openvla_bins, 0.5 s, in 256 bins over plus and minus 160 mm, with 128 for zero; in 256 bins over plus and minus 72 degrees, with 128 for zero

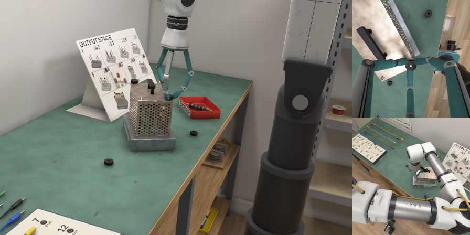R -19 -67 1253, -10 93 36, 71 32 -63, 18, tips 0 -14 197, 11 7 197, -18 7 198. Base. Camera 560, 9 -93 -36

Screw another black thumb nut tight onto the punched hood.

128 128 127 128 123 126 36 128 116 131 143 131 133 113 138 133 128 128 128
